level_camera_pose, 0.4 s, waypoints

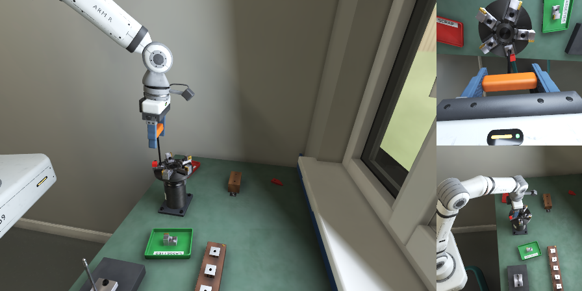R -177 255 579, -11 99 2, -4 2 -100, 75. Base. Camera 514, 1 43 90, 100 -2 0
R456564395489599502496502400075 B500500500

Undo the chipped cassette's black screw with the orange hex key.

R455565394492599493575502433066
